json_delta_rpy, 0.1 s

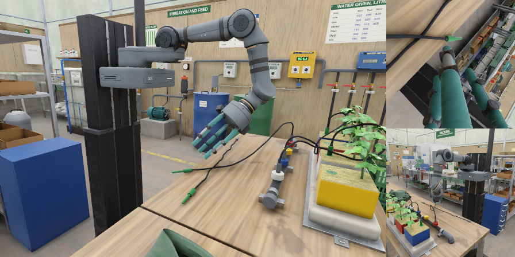R 422 -73 67, -52 -54 -67, 39 -84 37, 52. Base. Camera 724 -691 320, -46 85 -25, 87 49 2

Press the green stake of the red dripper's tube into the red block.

{"arm": {"position": {"x": 0.0, "y": -3.1, "z": -1.6}}}
